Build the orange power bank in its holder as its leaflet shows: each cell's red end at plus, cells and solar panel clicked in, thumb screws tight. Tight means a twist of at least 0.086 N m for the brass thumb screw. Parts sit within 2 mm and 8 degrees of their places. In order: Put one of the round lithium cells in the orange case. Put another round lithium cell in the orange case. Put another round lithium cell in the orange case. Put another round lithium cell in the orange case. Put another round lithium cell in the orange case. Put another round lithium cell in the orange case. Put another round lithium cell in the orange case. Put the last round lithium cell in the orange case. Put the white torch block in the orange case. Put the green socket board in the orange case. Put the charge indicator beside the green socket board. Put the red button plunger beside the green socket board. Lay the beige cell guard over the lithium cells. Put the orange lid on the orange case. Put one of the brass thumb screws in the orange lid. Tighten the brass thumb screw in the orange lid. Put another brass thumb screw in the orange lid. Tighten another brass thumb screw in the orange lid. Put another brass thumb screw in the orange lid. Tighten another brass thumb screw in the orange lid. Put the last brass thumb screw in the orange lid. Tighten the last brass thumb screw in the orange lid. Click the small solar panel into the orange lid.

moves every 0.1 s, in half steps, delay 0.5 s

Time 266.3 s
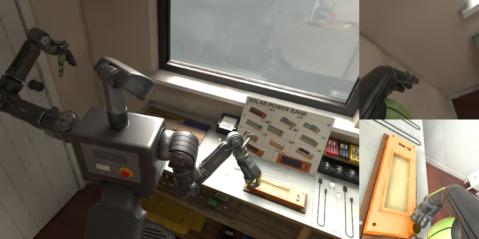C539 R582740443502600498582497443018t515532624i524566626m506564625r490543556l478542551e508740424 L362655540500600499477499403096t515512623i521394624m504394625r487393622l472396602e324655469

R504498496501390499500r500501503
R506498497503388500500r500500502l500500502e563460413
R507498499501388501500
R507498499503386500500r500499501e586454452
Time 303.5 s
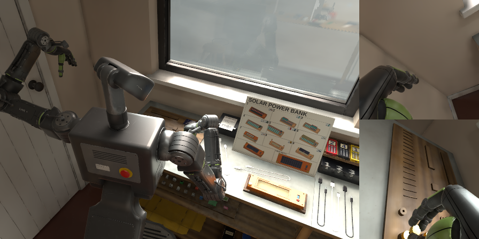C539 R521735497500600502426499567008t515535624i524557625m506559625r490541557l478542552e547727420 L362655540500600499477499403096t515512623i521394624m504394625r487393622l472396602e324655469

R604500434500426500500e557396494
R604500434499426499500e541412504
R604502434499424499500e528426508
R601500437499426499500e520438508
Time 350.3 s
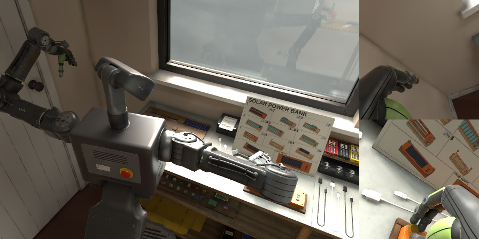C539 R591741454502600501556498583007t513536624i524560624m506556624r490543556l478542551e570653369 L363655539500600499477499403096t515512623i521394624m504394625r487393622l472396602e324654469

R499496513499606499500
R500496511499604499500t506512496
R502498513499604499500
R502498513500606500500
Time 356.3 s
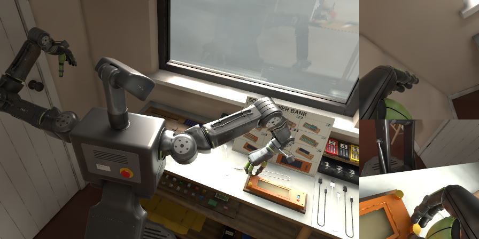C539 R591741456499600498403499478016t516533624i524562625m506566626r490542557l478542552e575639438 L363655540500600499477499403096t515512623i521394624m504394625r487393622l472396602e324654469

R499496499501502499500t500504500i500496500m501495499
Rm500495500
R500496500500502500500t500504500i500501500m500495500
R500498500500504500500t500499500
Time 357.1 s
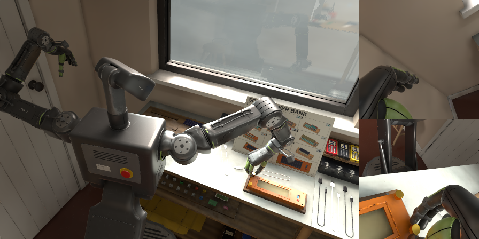C539 R591741456499600499402499479011t515534624i524560625m506559626r490540566l478539560e575639437 L363655540500600499477499403096t515512623i521394624m504394625r487393622l472396602e324654469

R501498496501598499500t501506498m499497499r500500497l501500497
R499498496500602500500t501507498i499496499m499496499r500500497l501500498
R499498496501602501500t501508497i499495498m500496498l501500498e494466438
R499498499503600500500t502509497i499494498m500496498r500500497l500500498
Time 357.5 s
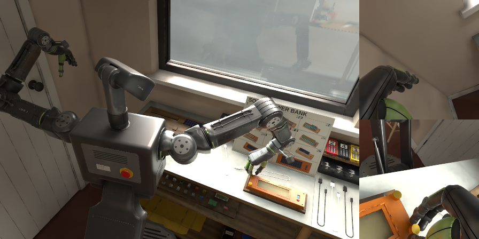C539 R591741456499600499400499499009t515535624i524560625m507559625r490540565l479539559e577638433 L363655540500600499477499403096t515512623i521394624m504394625r487393622l472396602e324654469

R499498499501600499500l500500498
R499496499500592500500r500501497l500500498
R499498499500568500500r500501497l500501498
R499498499499544499500
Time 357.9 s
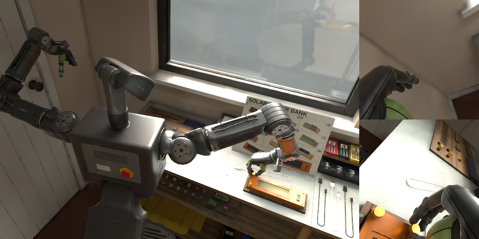C539 R592741455499600501427499568008t514535624i524560625m506558625r490540562l479539555e577632419 L363655539500600499477499403096t515512623i521394624m504394625r487393622l472396602e324654469

R500498500499534499500
R500498500501532499500r500501499l500501499e495504465
R501496499501534499500
R504496499500532497500
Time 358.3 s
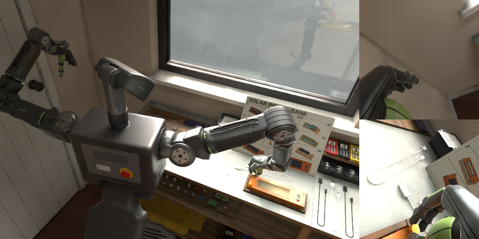C539 R592741454501600502484498599008t515535624i524559625m506557624r490541558l479540553e575628406 L363655539500600499477499403096t515512623i521394624m504394625r487393622l472396602e324654469

R506494497500522497500t501506498i499495498m500499499r499501499l500501499e491540418
R504494499500514500500m501500500
R500498503500510500500r500501499
R497498503500510500500t500507498i498493498m500499500
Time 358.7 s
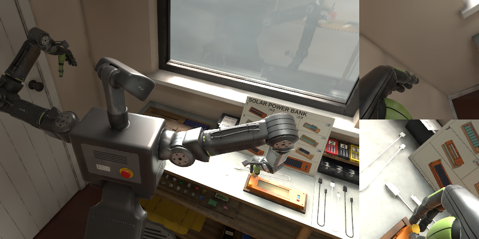C539 R591741454502600502510498599008t515536624i524560625m506557624r490541557l478541551e574629397 L363655540500600499477499403096t515512623i521394624m504394625r487393622l472396602e324654469

R497496503500510500500t500505499e490544453
R499496504500510500500t501506499e493536470
R499498504500512500500e494526477
R499498501500512500500t503507498
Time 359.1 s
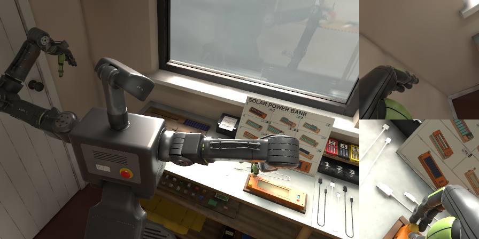C539 R591741453502600501524498597008t515536624i524561625m507557624r490542556l478542551e573638381 L363655539500600499477499403096t515512623i521394624m504394625r487393622l472396602e324654469

R499498501500512500500t503508497
R499498501500512500500
R499498501500512500500t503509497
R499498501500512500500i499494498m500498499
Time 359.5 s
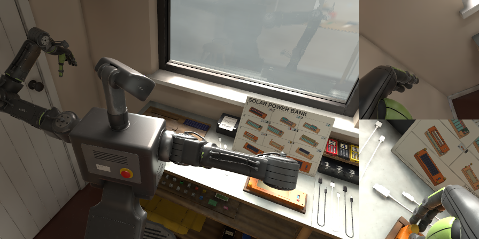C539 R591741454502600501532499595008t514535624i524560625m506557624r490543556l478542551e571646373 L363655539500600499477499403096t515512623i521394624m504394625r487393622l472396602e324654469

R499498501500510500500e499504496
R499498501500510500500e500502500
R499498501500512500500
R500498500500512500500
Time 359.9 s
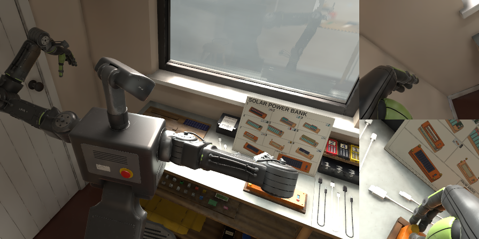C539 R591741454502600501541499591008t514536624i524560625m506557624r490543556l478542551e570650371 L363655539500600499477499403096t515512623i521394624m504394625r487393622l472396602e324654469

R500498500500514500500
R499500501500542500500
R499500501500578500500
R497498503500596500500
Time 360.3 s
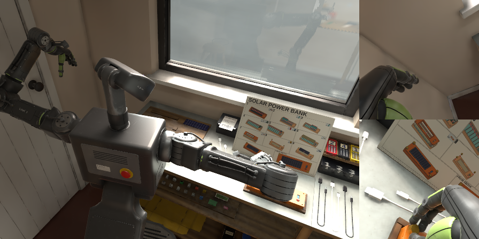C539 R591741454502600501548498588008t514536624i524560625m506557624r490543556l478542551e570651370 L363655539500600499477499403096t515512623i521394624m504394625r487393622l472396602e324654469

R499498504500600500500t504509498i499493498m500499500
R500498503500570497500
R500498503
R500498503499506499500
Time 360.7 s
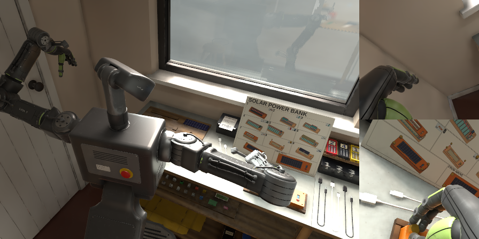C539 R590741454502600501574498567007t514536624i524560625m506557624r490543556l478542551e570657370 L363655539500600499477499403096t515512623i521394624m504394625r487393622l472396602e324654469

hold
hold
R501498501499498501500t504508497i498495498
R501498501499496501500t502504499i499498499
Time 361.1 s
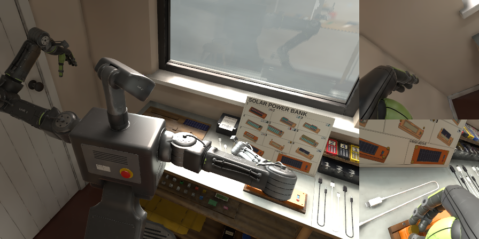C539 R590741454504600500597496524008t514535624i524559625m506557624r490543556l478542551e576661379 L363655540500600499477499403096t515512623i521394624m504394625r487393622l472396602e324654469

R501498501500496500500t500499500i500501500m500501500
R501498501500488500500t500497500i501503500m500503500
R501500501500450500500t500496500i501505500m500505500
R500500500500414500500i500504500m500504500e464480440
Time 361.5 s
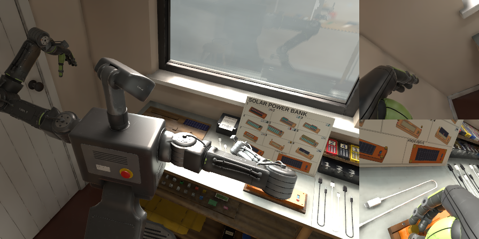C539 R590741454504600500597497524008t514535624i524559625m506557625r490543556l478542551e576661380 L363655539500600499477499403096t515512623i521394624m504394625r487393622l472396602e324654469

R500500497500406500500t500498500m500503500
R501500496501414501500t501499500m500502500r500500503l500499503
R501498496501426501500t501499500m500502500r500499504
R503496500500448500500m500502501r500498507l501498506
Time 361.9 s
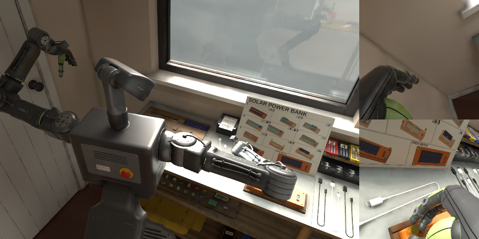C539 R590741454503600500591497541014t514532624i525562625m506560624r490543556l478542551e574660376 L363655540500600499477499403096t515512623i521394624m504394625r487393622l472396602e324654469

R503498503500470500500l500499503
R500500503500480500500r500500504e506484517
R500500500500480500500r500500502l500500502e504484513
R500498500501480501500r500500502
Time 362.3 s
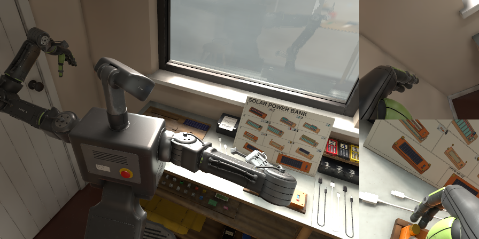C539 R591741453502600501549498587019t514530624i524564625m506563624r490542558l478541553e570651370 L363655539500600499477499403096t515512623i521394624m504394625r487393622l472396602e324654469

R500498500500482500500e509466531
R504500501500482497500r500500502l500500502
R506498503500482497500
R503498500500480500500l501500501e495534476
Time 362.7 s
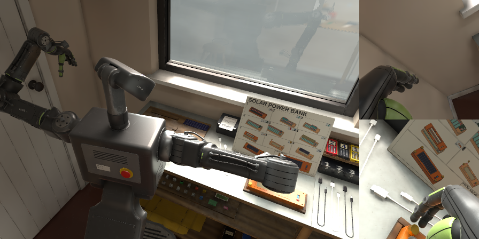C539 R591741454502600501531499595020t515530624i524564625m506564625r490541564l478540556e571646374 L363655539500600499477499403096t515512623i521394624m504394625r487393622l472396602e324654469

R500496500500478500500l501499501
R500498500500478500500
R501498501499468499500
R501498504499448499500
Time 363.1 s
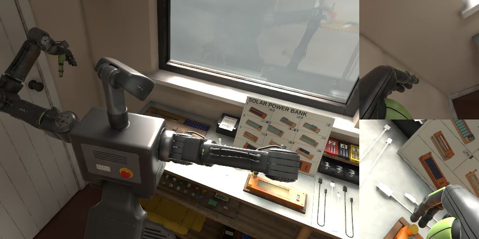C539 R592741454502600501517499598020t515530624i524564625m506564625r490541566l478540559e572643377 L363655540500600499477499403096t515512623i521394624m504394625r487393622l472396602e324654469

R501498504500434500500
R501498504500424500500
R501500504497408500500
R500500506496392499500
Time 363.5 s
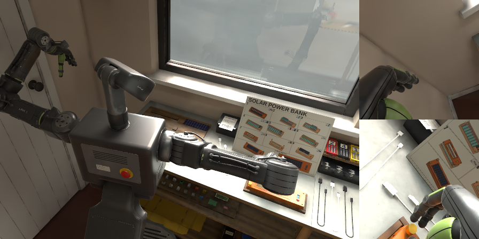C539 R591741454502600501498499600020t515530624i524564625m506564625r490541566l479539560e571650373 L363655539500600499477499403096t515512623i521394624m504394625r487393622l472396602e324654469

R499500507499388499500
R497502506497384500500
R497502503497386500500
R497502503497388500500
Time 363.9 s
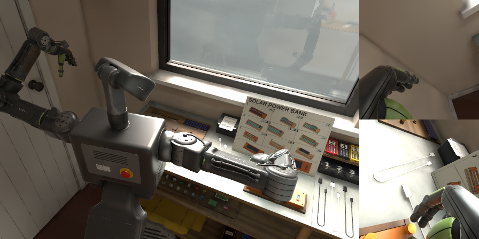C539 R592741455500600501444499583020t515530624i524564625m506564625r490541566l479539560e576659379 L363655539500600499477499403096t515512623i521394624m504394625r487393622l472396602e324654469

R496502501497386497500
R496502501497384497500i499499500
R500500500497386497500i499498500
R500500500497404497500i499497499
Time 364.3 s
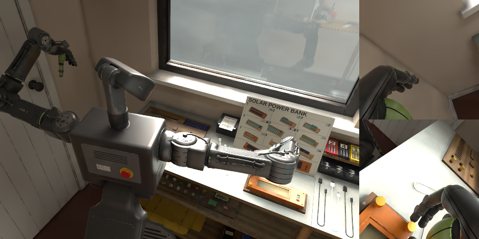C539 R591741456499600501401499513020t515530624i524565625m506564625r490541566l479539560e582664400 L363655540500600499477499403096t515512623i521394624m504394625r487393622l472396602e324654469

R501500501497448497500
R501500501500484497500i500495499
Ri500494499
Ri499493499
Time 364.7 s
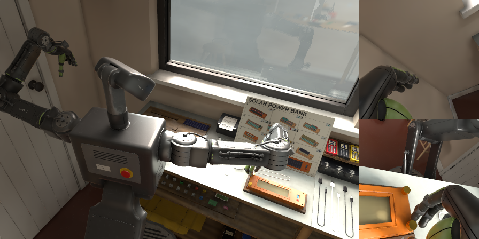C539 R591740457499600499425498433021t515530624i524567626m506564625r490541566l479539560e583666414 L363655540500600499477499403096t515512623i521394624m504394625r487393622l472396602e324654469

R503500497499502499500t500504500i499497499m500495500
R500502492497504500500
R500502489497506500500t500504500i500498499m500494500
R500502492t500504500m500494500
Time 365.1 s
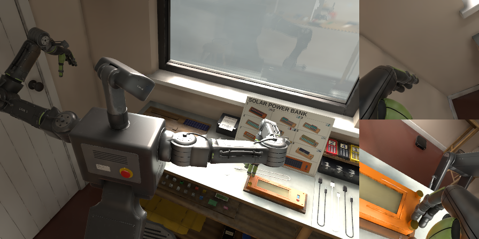C539 R590740457500600498443498418021t515530624i524568626m506564625r490541566l479539560e583667416 L363655540500600499477499403096t515512623i521394624m504394625r487393622l472396602e324654469

R500500494500504500500m500500499
R500500497500504500500t500504500i500501500m500501499
R501500499500520500500t500501500i500500501m500498499
R501500499501558499500t501504499i500498500m500494499r500500499l500500499e503490486
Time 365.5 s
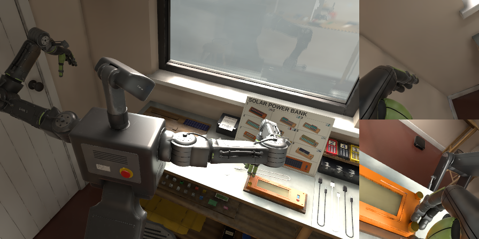C539 R590741455499600496441496419014t515533624i523565625m506560626r490541566l479539560e583667416 L363655540500600499477499403096t515512623i521394624m504394625r487393622l472396602e324654469

R501500496501590499500t501507497i500496499m500493498r500500497l500500497
R503498494500602500500t501508497m500494498l501500497
R503498494500604500500t501508497i499497499r500500497
R501496496500606500500t502508498i499497499r500500497l501501497
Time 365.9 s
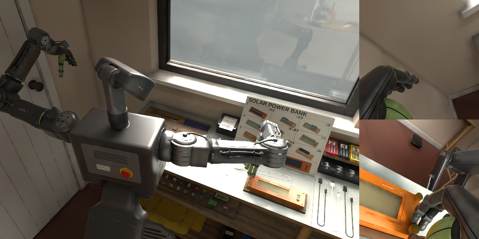C539 R590741455499600496435496424012t514535625i524566625m506560625r490541566l479539560e583667415 L363655540500600499477499403096t515512623i521394624m504394625r487393622l472396602e324654469

R500496494503606500500i499496499
R500496494503604500500t503508498m500497499r499500497
R497496494501606499500t503509497i499495499r499500497l500500498
R496496496500606500500m500496499l500500498
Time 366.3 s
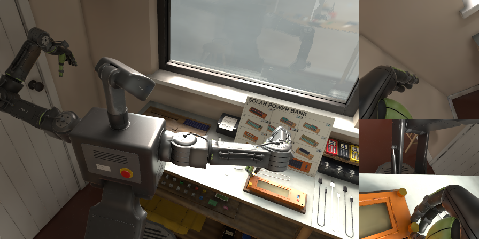C539 R591741455498600498401498485006t514538623i524563625m506554624r490541563l479539557e583665406 L363655540500600499477499403096t515512623i521394624m504394625r487393622l472396602e324654469

R494496497501604501500r500501497l500500498e464476417
R494498497503602500500
R494498500503590500500m499498499r500501498l500501499
R494496500501558499500
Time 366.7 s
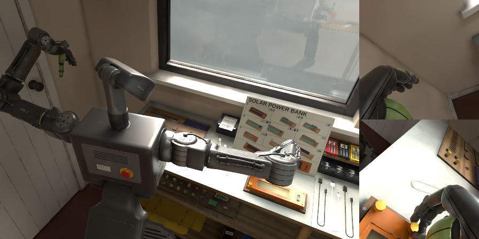C539 R591741454499600500420499559005t514538624i523563625m506554624r490541560l479540554e579661388 L363655540500600499477499403096t515512623i521394624m504394625r487393622l472396602e324654469

R494496503501532499500
R497496503500520500500m500498499r500501499l500501499
R499496504501516501500
R497496506501516499500m500499500r500501499
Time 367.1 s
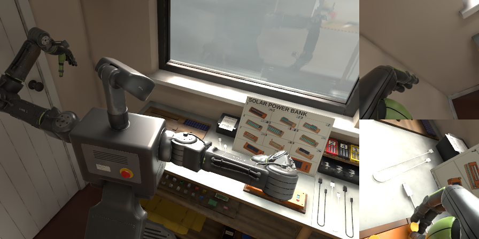C539 R591742453499600501480499598005t514538623i523562625m506553624r490541557l479540552e572654374 L363655539500600499477499403096t515512623i521394624m504394625r487393622l472396602e324654469

R497496503501518499500t503506498i500496499m501500500
R497496503500518500500t503508498
R497496503500516500500t503509497i499495498m500499499
R496496501500516500500t503510497e503472520
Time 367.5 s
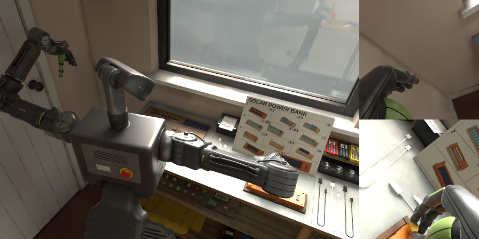C539 R591741453500600501500499600004t514538623i523563625m506552624r490542556l478542551e572650373 L363655539500600499477499403096t515512623i521394624m504394625r487393622l472396602e324654469

R492496503501516501500e500484508
R492494503501514501500i499495499e493514482
R493494504500518500500e488540463
R494494506500528500500e487548462
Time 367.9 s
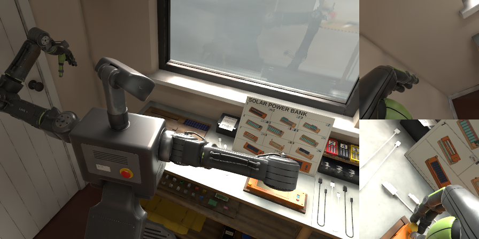C539 R591741454501600501513499599005t514538624i524562625m506553624r490542556l478542551e572644376 L363655539500600499477499403096t515512623i521394624m504394625r487393622l472396602e324654469

R496494507500534500500e488546469
R496492507501536499500e490540476
R496492507501538499500e491538480
R496492510501538499500
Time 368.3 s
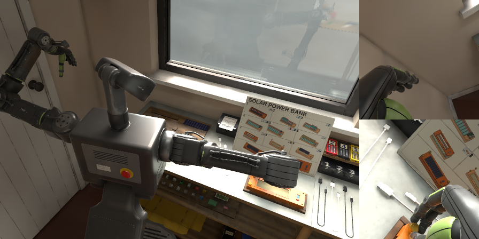C539 R591741453501600501525499597004t513538624i523562625m506553624r490542556l478542551e571646373 L363655539500600499477499403096t515512623i521394624m504394625r487393622l472396602e324654469

R496494510500556500500
R494492511500582500500
R496492513501598499500
R497492514500604497500t506511496m500499500
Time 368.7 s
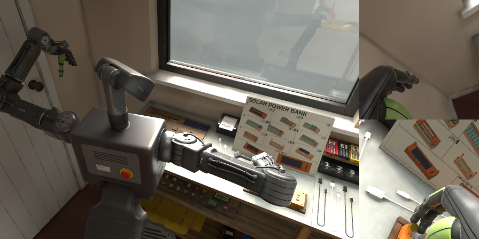C539 R591741453501600501551499586005t513538624i523562625m506552624r490542556l478542551e569655367 L363655539500600499477499403096t515512623i521394624m504394625r487393622l472396602e324654469

R497492517500604497500
R499492516500604497500
R500492517501604499500
R502494518501606499500
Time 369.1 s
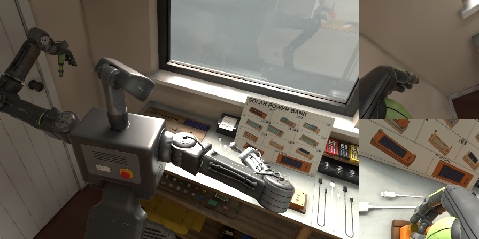C539 R590741453502600500589498546005t512537624i523561625m506552624r490542556l478542551e572663372 L363655539500600499477499403096t515512623i521394624m504394625r487393622l472396602e324654469

R503494514499606499500
R506494511499602499500t505510497i499494498e509492582
R504494510501574499500e505494555
R506494508501532499500e502494521
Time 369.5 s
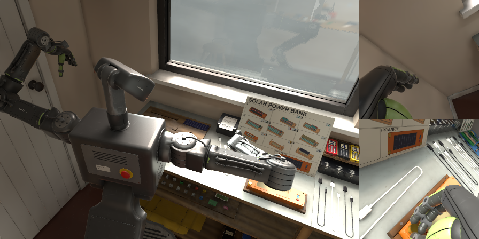C539 R589741454503600499595497470004t513538623i523562625m506553624r490542556l478542551e581663395 L363655539500600499477499403096t515512623i521394624m504394625r487393622l472396602e324654469

R504496504501508499500t503508498i499491497m500497499
hold
hold
hold
